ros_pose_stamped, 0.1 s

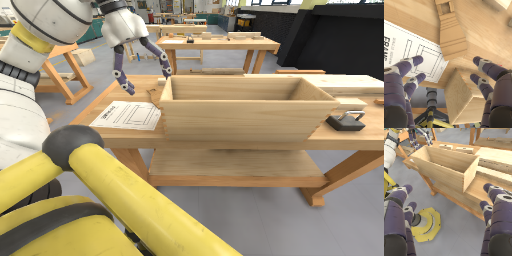R 541 -278 255, 21 81 -55, 93 -34 -15, 202, tips 29 -117 235, 29 116 235, -29 116 235, -29 -116 235. L 528 514 141, 13 -18 -98, 79 -58 21, 144, tips 29 85 234, 29 -85 234, -29 -85 234, -29 85 234. Camera 157 44 383, 61 39 -69, 54 -84 0
right_pose: {position: {x: 0.5407, y: -0.2781, z: 0.2553}, orientation: {x: -0.743, y: -0.474, z: -0.344, w: 0.324}}
right_gripper: {position: 0.2017}
right_thumb: {thumb_x: 0.0295, thumb_y: -0.1166, thumb_z: 0.2346}
right_index: {index_x: 0.0295, index_y: 0.1164, index_z: 0.2347}
right_middle: {middle_x: -0.0295, middle_y: 0.1164, middle_z: 0.2347}
right_ring: {ring_x: -0.0295, ring_y: -0.1164, ring_z: 0.2347}
left_pose: {position: {x: 0.5278, y: 0.5135, z: 0.1408}, orientation: {x: 0.888, y: 0.445, z: 0.019, w: 0.110}}
left_gripper: {position: 0.1440}
left_thumb: {thumb_x: 0.0295, thumb_y: 0.0848, thumb_z: 0.2342}
left_index: {index_x: 0.0295, index_y: -0.0849, index_z: 0.2343}
left_middle: {middle_x: -0.0295, middle_y: -0.0849, middle_z: 0.2344}
left_ring: {ring_x: -0.0295, ring_y: 0.0851, ring_z: 0.2343}

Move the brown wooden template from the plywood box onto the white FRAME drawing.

right_pose: {position: {x: 0.5403, y: -0.2781, z: 0.2555}, orientation: {x: -0.742, y: -0.473, z: -0.346, w: 0.324}}
right_index: {index_x: 0.0295, index_y: 0.1163, index_z: 0.2347}
right_middle: {middle_x: -0.0295, middle_y: 0.1163, middle_z: 0.2347}
left_pose: {position: {x: 0.5564, y: 0.5068, z: 0.1159}, orientation: {x: 0.864, y: 0.500, z: 0.017, w: 0.062}}
left_gripper: {position: 0.1448}
left_thumb: {thumb_x: 0.0295, thumb_y: 0.0851, thumb_z: 0.2342}
left_index: {index_x: 0.0295, index_y: -0.0855, index_z: 0.2341}
left_middle: {middle_x: -0.0295, middle_y: -0.0855, middle_z: 0.2342}
left_ring: {ring_x: -0.0295, ring_y: 0.0858, ring_z: 0.2341}
